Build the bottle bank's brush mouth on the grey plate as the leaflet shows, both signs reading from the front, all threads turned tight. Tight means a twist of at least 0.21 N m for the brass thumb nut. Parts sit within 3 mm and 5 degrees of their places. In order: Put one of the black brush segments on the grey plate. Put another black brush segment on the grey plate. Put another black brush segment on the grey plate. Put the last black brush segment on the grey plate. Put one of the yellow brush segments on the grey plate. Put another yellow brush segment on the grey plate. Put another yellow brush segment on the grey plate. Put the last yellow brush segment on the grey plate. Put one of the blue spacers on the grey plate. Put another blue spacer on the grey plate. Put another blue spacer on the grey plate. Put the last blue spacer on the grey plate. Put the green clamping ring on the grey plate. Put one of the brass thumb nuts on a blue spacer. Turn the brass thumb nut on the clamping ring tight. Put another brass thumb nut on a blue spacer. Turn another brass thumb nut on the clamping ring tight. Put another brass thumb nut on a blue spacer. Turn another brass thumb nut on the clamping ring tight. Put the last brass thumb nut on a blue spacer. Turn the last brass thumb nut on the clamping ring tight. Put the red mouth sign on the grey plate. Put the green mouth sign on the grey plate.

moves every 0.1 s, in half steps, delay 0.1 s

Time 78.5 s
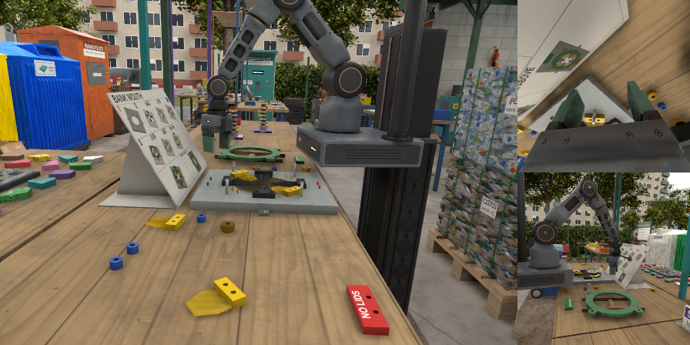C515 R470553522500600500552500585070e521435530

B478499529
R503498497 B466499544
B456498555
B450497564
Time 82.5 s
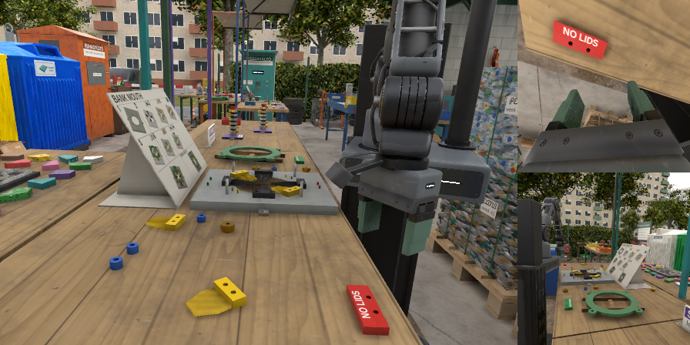C515 R539553362500600500457500590070e560435408

B536498454
B523499470
B509499488
R506498500
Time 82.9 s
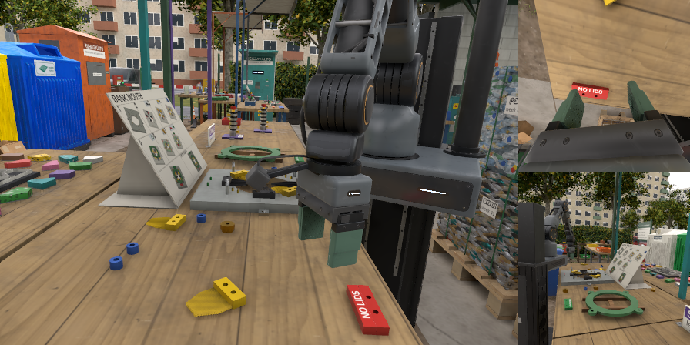C515 R523554357500600500466500594070e549435402

hold
hold
R497500500
hold
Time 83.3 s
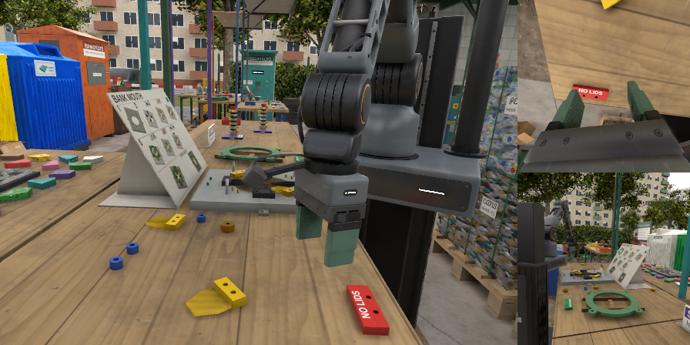C515 R525553357500600500466500594070e550435402

hold
hold
R494500500 B500500500
R487500500500498500500
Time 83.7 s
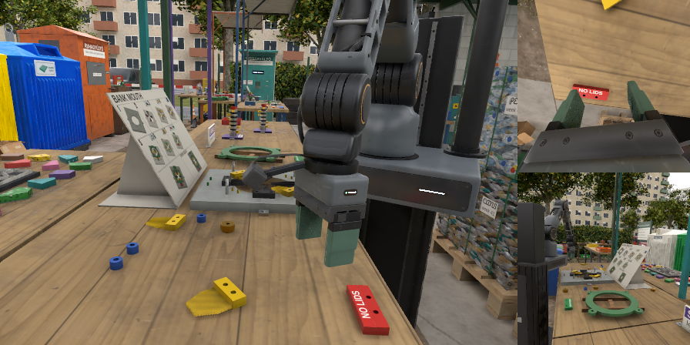C515 R525553357500600500466500594070e550435402

R464500501500492500500
R440500501500484500500
R413500503500478500500
R396502502500476500500
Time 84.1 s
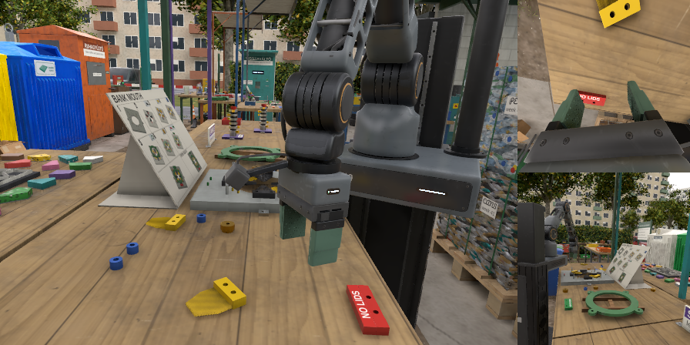C515 R515553357500600500458500591070e543437402

R402514502500476500500
R419526501501480502500
R448540500501488502500
R473548499498494501500
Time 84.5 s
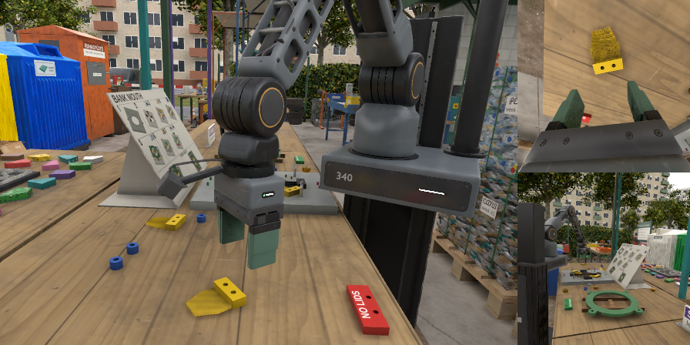C515 R494559358500600500443500582070e533446400

R492538499
R497522500
R500510500
hold
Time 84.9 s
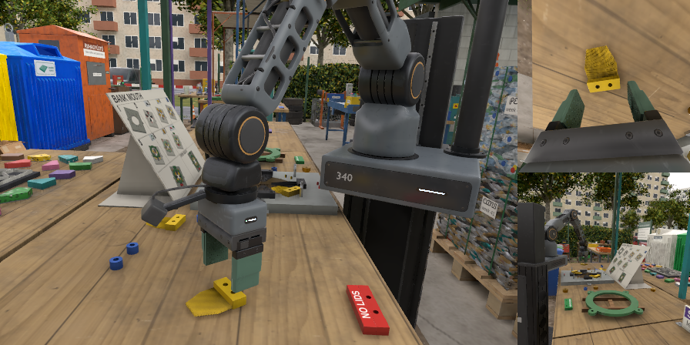C515 R493565358500600499442500582070e531450399

hold
hold
R500502500
hold
R500500500
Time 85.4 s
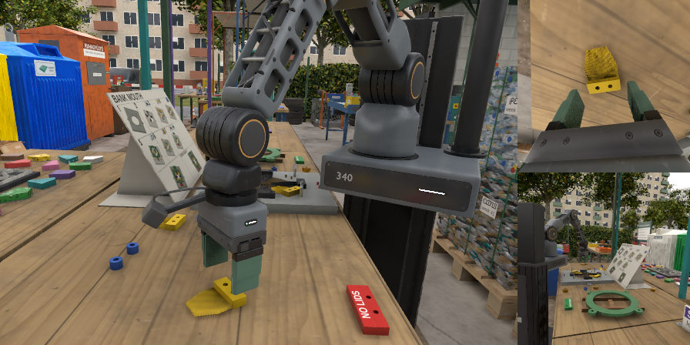C515 R493565358500600499443500582070e531450399

hold
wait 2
R500508500
R500516500
R500526500
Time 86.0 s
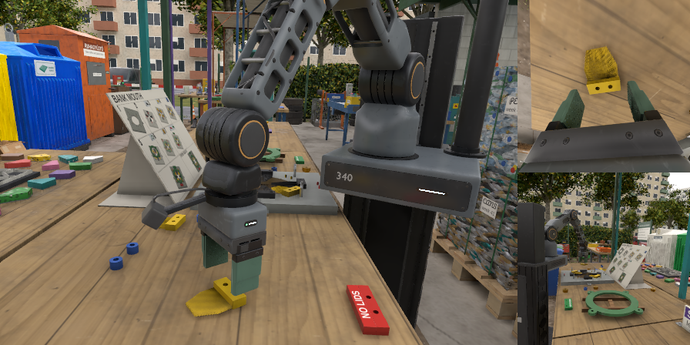C515 R493566358500600499443500582070e530451398

R500530500
R500526500
R500516500
R500508500
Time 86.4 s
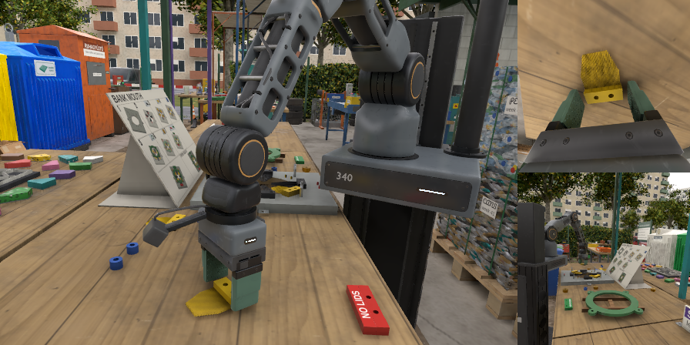C515 R493572358500600499443500582070e529455397

hold
hold
R500500500500500500476
hold
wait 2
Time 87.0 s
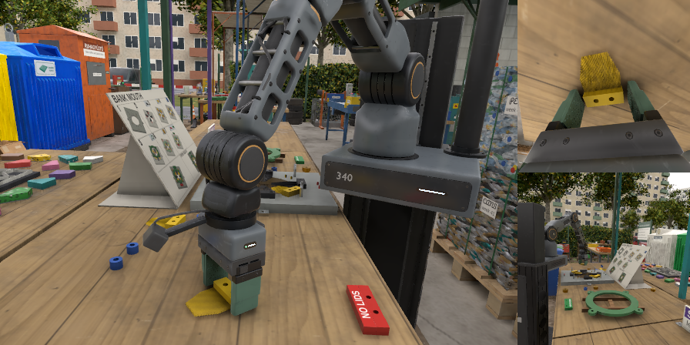C515 R493572358500600499443500582066e529455396

hold
hold
hold
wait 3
R501484502
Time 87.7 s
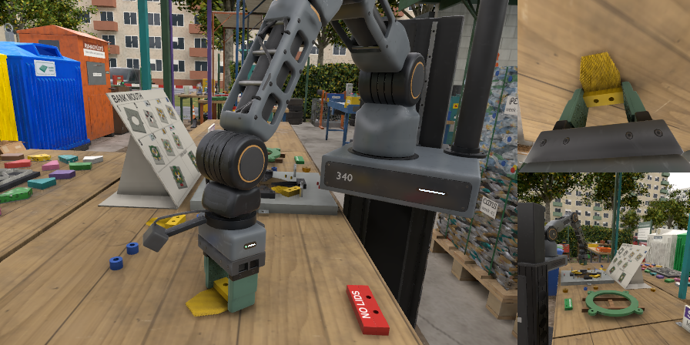C515 R493572358500600499443500582055e529455396

R501466504
R500446518
R498436538
R499454569
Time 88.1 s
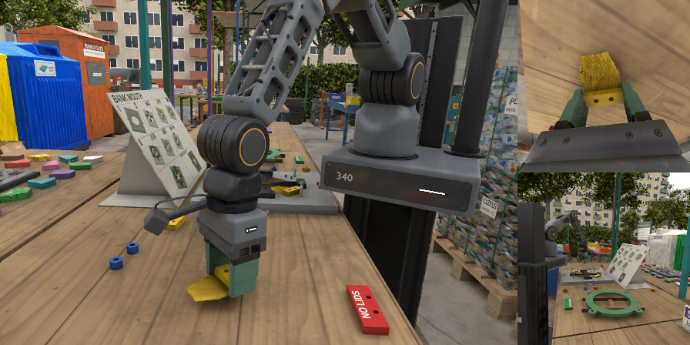C515 R493564360500600499443500582055e531446402

R501482597
R502498616503498500500
R506500627503496500500
R510500628
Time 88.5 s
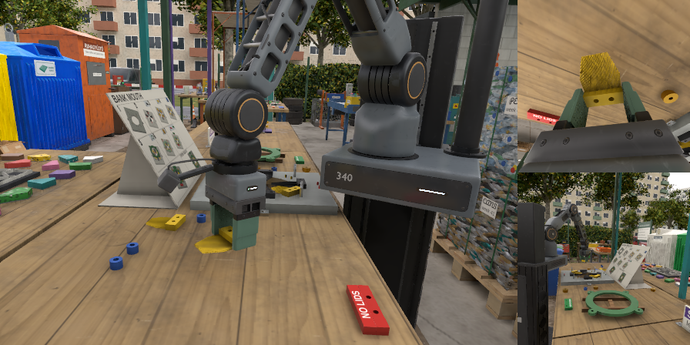C515 R493559383500600500442500581055e531438414

R514500627500496500500
R517502628500494500500
R521502629503494500500
R524500630503494500500
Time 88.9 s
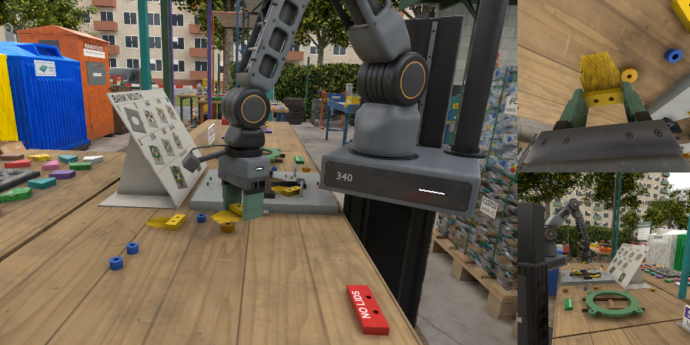C515 R496559411500600499439501579055e530432428

R527500627501494502500
R531500626501494502500
R536502625503492500500
R538502625502492499500
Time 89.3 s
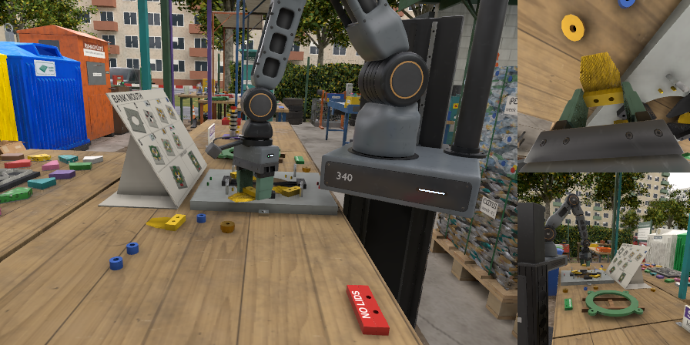C515 R503559439499600499435500576055e532429444

R540500624502494499500
R544500623503496500500
R550500620503496500500
R552500619
